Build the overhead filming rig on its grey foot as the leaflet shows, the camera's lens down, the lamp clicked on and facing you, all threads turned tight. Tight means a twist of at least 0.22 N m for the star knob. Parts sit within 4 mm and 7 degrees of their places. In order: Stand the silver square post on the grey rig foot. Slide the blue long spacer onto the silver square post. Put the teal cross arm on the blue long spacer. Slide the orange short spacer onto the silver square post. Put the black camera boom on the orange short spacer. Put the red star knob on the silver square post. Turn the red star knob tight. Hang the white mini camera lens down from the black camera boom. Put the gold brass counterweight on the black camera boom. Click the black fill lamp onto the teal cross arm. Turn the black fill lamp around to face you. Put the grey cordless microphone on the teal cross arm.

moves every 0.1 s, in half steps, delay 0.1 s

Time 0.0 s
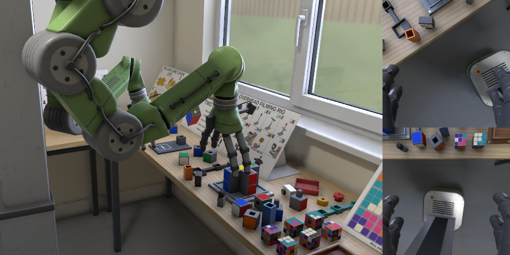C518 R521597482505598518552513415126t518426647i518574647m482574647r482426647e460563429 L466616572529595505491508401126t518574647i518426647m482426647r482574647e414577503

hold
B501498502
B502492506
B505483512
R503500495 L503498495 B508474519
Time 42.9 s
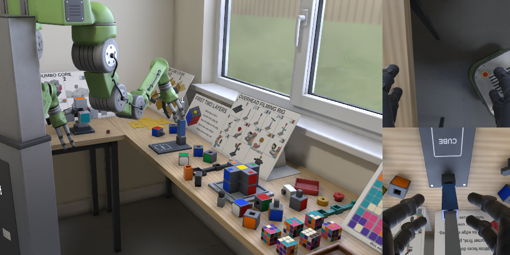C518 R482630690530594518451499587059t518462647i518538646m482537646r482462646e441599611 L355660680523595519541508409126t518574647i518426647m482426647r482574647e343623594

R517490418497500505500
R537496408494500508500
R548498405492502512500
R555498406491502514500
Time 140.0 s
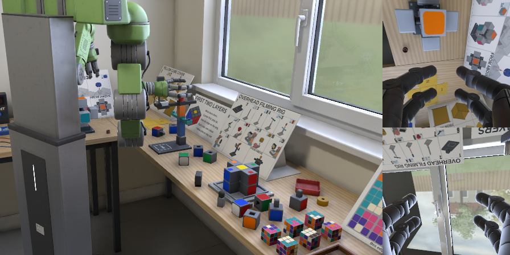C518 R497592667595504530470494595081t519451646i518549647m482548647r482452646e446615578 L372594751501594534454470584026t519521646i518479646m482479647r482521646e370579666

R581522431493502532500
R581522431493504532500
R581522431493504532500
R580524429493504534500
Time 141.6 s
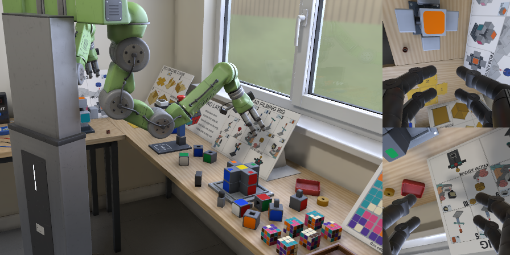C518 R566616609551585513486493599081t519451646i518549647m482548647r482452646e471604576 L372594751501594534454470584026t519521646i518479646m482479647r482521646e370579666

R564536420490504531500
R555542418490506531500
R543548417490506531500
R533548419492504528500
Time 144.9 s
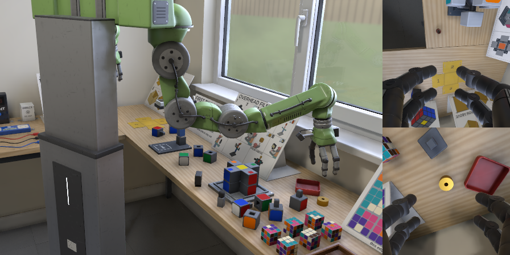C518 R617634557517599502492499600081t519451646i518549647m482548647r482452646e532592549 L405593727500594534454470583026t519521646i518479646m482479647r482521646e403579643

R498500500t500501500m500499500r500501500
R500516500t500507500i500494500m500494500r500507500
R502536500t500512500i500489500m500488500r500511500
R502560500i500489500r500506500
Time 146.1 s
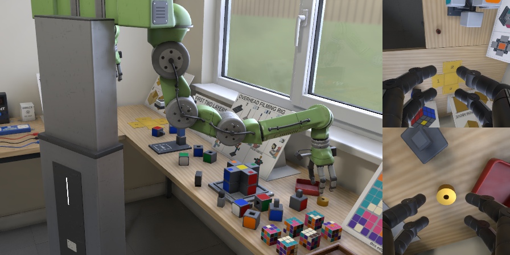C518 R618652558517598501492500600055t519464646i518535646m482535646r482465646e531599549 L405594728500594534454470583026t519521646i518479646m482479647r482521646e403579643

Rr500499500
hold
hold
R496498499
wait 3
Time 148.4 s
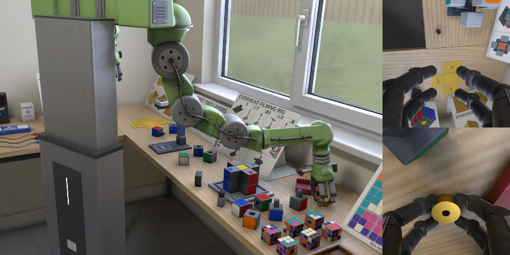C518 R621667558517598501492500600020t519481647i518518647m482519646r482481646e533601549 L405594728500594534454470583026t519521646i518479646m482479647r482521646e403579643

Rm500496500r500499500
Rt500507498i500490497m500492497r500508497
R498496498t500520492i500473488m500476488r500525488
R498478498t500529486i500460477m500463477r500539477
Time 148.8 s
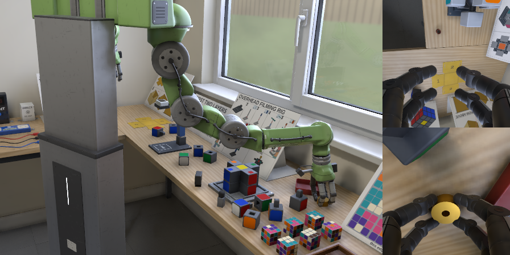C518 R621667558517598501492500600018t519482646i518516646m482515646r482483646e533601549 L405594728500594534454470583026t519521646i518479646m482479647r482521646e403579643

R495456503t500522489i500467482m500469483r500532482
R480442519500494500500t499520490i500468482m500471484r500531484
R459440538498486502500t499522488i500464478m500468481r500534480
R439446557498478502500t499525487i500461475m500464478r500538477
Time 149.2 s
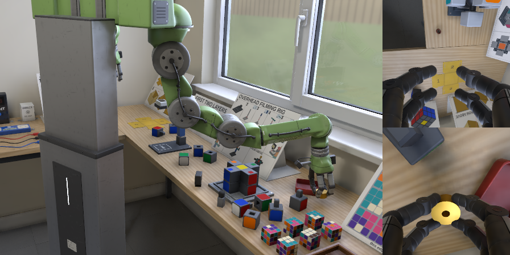C518 R618658561517598502489500599013t520485645i518515646m482513645r482485645e531601550 L405594727500594534454470583026t519521646i518479646m482479647r482521646e403579643

R427454569498472502500t498526485i500459473m500463476r500539475
R422462575497468505500
R423462577497466505500
R423464579499466504500
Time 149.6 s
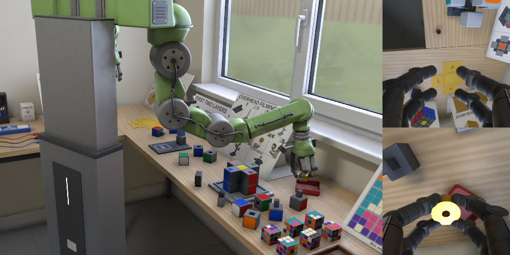C518 R603649575515599503469502595013t519486645i518515646m482513644r482486645e521602554 L405594728500594534454470583026t519521646i518479646m482479647r482521646e403579643

R425464578499468504500
R428462580499466504500
R428460580499466504500
R428462582499466504500
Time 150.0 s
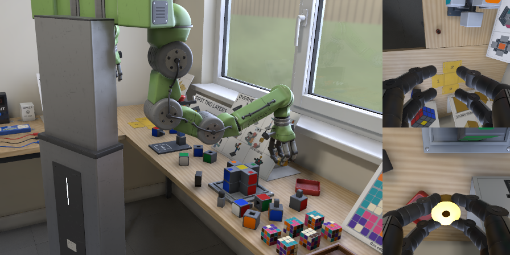C518 R587642592513599505447503585013t519486645i518515646m482513644r482486645e513601557 L405594728500594534454470583026t519521646i518479646m482479647r482521646e403579643

R428462582499468504500
R430462583501468504500
R430462583501466504500
R432462583501466504500i501459472r501538476
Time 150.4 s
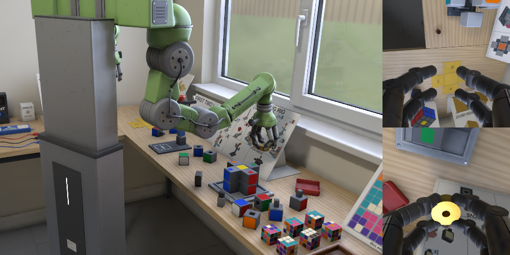C518 R572634609509599507428502570013t519486645i518515646m482513644r482486645e508598562 L405594728500594534454470583026t519521646i518479646m482479647r482521646e403579643

R432462583501466504500
R432462583500466502500
R432460583500466502500
R432460581502468502500
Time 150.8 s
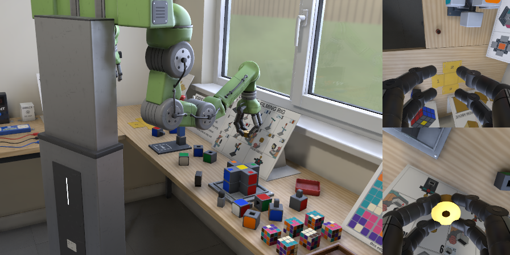C518 R558626628506600508413501550013t519486645i518515646m482513644r482486645e506593569 L405594728500594534454470583026t519521646i518479646m482479647r482521646e403579643

R434460580502468502500
R434462580502468502500
R434462580502466502500
R434462580504466501500
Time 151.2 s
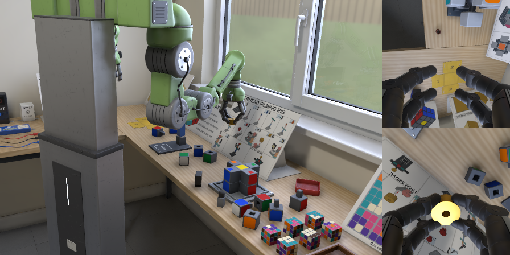C518 R544619645503600509404500528013t519486645i518515646m482513644r482486645e504587578 L405594728500594534454470583026t519521646i518479646m482479647r482521646e403579643

R436462580504468501500
R436462580504468501500t498525486i501459471m501463477r501538476
R434460580504468501500
R436460582504468501500
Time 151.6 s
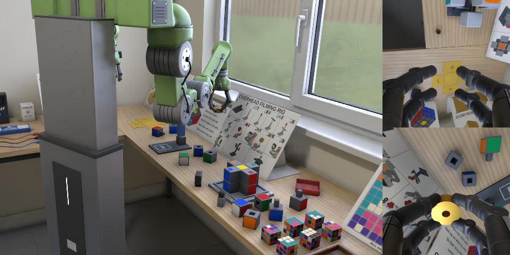C518 R528610666500599511400499501013t519486645i518515646m482513644r482486645e501578592 L405594728500594534454470583026t519521646i518479646m482479647r482521646e403579643

R436462582504468501500
R438462581506468501500
R441462583506468499500
R443464586506468499500e483438563 Le500502502
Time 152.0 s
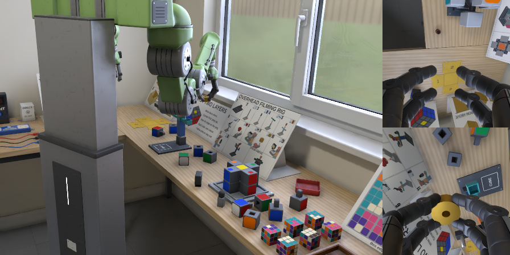C518 R516604682497599513402499480013t519486645i518515646m482513644r482486645e499571603 L404594728500594534454470583026t519521646i518479646m482479647r482521646e403579643

R448468587506468499500i501458471m501463477r501538476e486436565
R459480581508470500500e489448560
R471494570508476500500i501458471m501463477r501538476e492460549
R485510542506486501500i501458471m501463477r501538476
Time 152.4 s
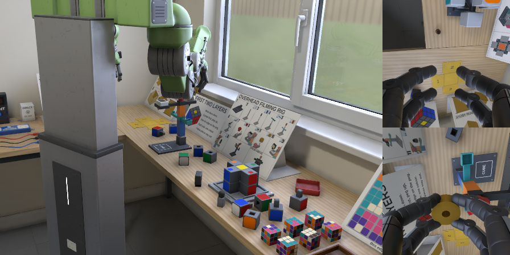C518 R505599700494599513409500458013t519486645i518515646m482513644r482486645e495558617 L404594728500594534454470583026t519521646i518479646m482479647r482521646e403579643

R495524515i501458471m501463477r501538476
R502520500i501458470m501463477r501538476
R503506495504500499500i501458470m501463477r501538476
Ri501458470m501463477r501538476
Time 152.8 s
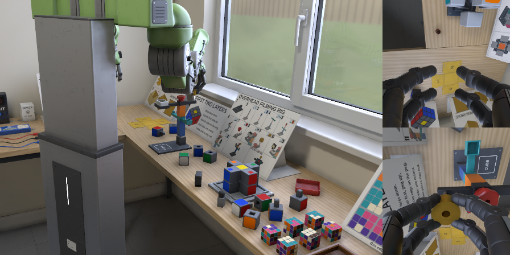C518 R504603705493599515411501454013t519486645i518515646m482513644r482486645e495557620 L405594728500594534454470583026t519521646i518479646m482479647r482521646e403579643

Ri501458470m501463477r501538476
R500498498i501458470m502463477r501538476
Ri501458470m502463477r502538476
R501498496498500500500i501458470m502463477r502538476
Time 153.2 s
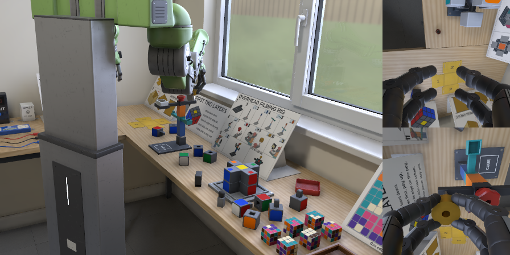C518 R503603705494599516411502454013t519486645i518515646m482513644r482486645e495558620 L404594728500594534454470583026t519521646i518479646m482479647r482521646e403579643

R503500495494500499500i501458470m502463477r502538476
R503500495494500499500i502458470m502463477r502538476
R503498495494500499500i502458470m502463477r502538476
R501502494494502499500i502458470m502463477r502538476
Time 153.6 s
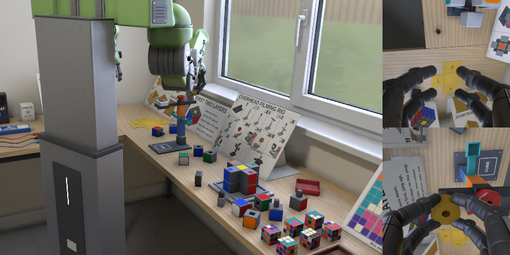C518 R504604705494599512411500454013t519486645i518515646m482513644r482486645e495555622 L404594728500594534454470583026t519521646i518479646m482479647r482521646e403579643

R501508496i502458470m502463477r502538476
R501514494500500500500i502458470m502463477r502538476
R501514494i502458470m502463478r502538477
R501514496i502458470m502463478r502538477
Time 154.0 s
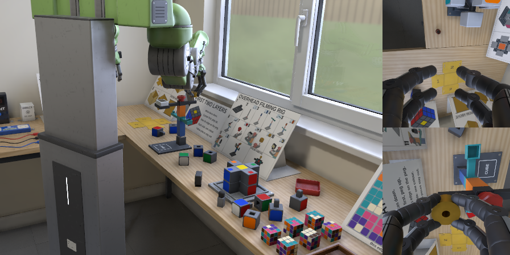C518 R504606704494599509411499454013t519486645i518515646m482513645r482486645e495554623 L404594728500594534454470583026t519521646i518479646m482479647r482521646e403579643

R499514496i502458469m502463477r502538476
R499516496i502458469m502463477r502538476
R499514496i502458469m502463477r502538476
R501510496i502458469m502463477r502538476
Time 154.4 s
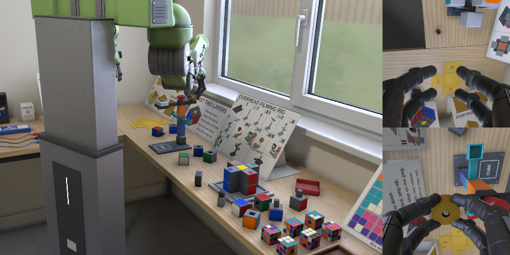C518 R504610705494599510411499454013t519486645i518515646m482513645r482486645e495557622 L404594728500594534454470583026t519521646i518479646m482479647r482521646e403579643

Ri502458469m502463477r502538476
Ri502458469m502463477r502538476
Ri502458469m502463477r502538476
Ri502458469m502463477r502538476
Rt499513494i501476488m501480491r501521491 Lt500506500i500494500m500494500r500507500
Rt500501500i500499500m500499500r500501500 Lt500512500i500488500m500488500r500512500
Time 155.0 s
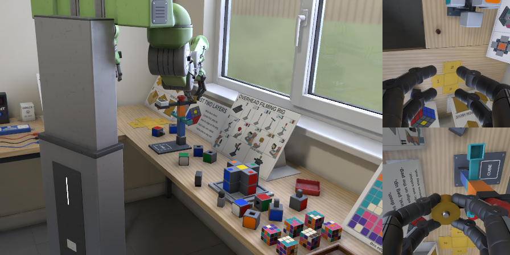C518 R504611705494599510411499454013t519486645i518515645m482513645r482486645e495557622 L404594728500594534454470583027t519521646i518479646m482479647r482521646e403579643

R501496496t500499500i500501500m500501500r500499500 Lt500513500i500487500m500487500r500513500
Rt500499500i500502500m500501500r500499500
R499494496t500499499i500501499m500501499r500499499 Li500496500
Rt500498500i500502500m500502500r500499500
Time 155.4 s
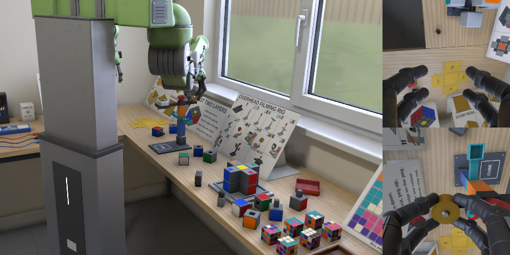C518 R504611705494599510411499454019t520483645i518518646m482516645r482483645e495557622 L404594728500594534454470583053t519535646i518466647m482466647r482534646e403579643

R501484496t499492500i500508500m500509500r500493500
R504472491t499490501i500510500m500511501r500490501
R512460479502500500500t499492501i500507500m500508501r500492501
R524454460503500497500t499498501r500496501
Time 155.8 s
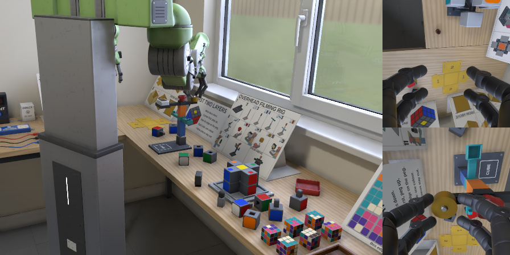C518 R505606703494599510411500454037t519473646i518526646m482526646r482474646e495556621 L404594728500594534454470583054t519535646i518465647m482465647r482535646e403579643

R539458438507502494500i500500501
R552472419508502492500
R558482409510502490500
R559484407510502488500
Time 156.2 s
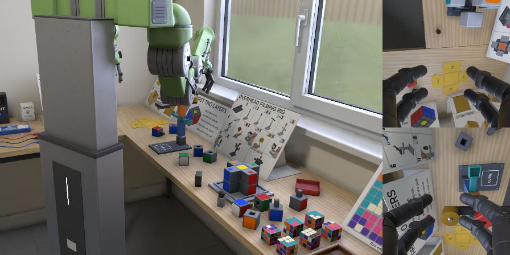C518 R514599691499599517411507456037t518474646i518527647m482526646r482473646e497562612 L404594728500594534454470583054t519535646i518465647m482465647r482535646e403579643

R559486407508502488500e508530425
R560488409508502488500e508526425
R560488411510502488500e506526427
R560488411510502490500e504528427
